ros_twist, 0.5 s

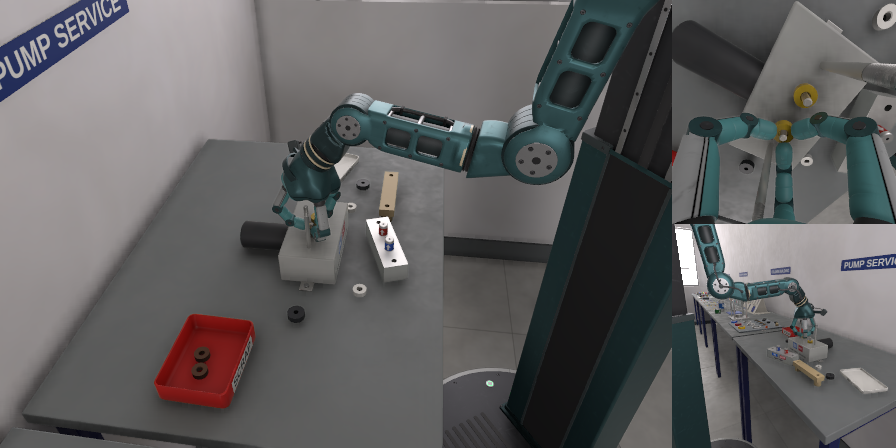R 365 -277 73, 1 -5 -100, -82 57 -4, 18, tips 0 -18 136, 15 9 136, -14 8 135. Base. Camera 643 434 687, -33 -71 -62, -90 44 -3

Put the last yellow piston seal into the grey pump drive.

twist: {linear: {x: 0.000, y: 0.002, z: -0.029}, angular: {x: 0.00, y: 0.00, z: 0.00}}
gripper: {position: 0.003}
thumb: {thumb_x: 0.000, thumb_y: 0.000, thumb_z: 0.000}
index: {index_x: 0.000, index_y: 0.000, index_z: 0.000}
middle: {middle_x: 0.000, middle_y: 0.000, middle_z: 0.000}
cmd_vel: {linear: {x: 0.000, y: 0.000}, angular: {z: 0.000}}
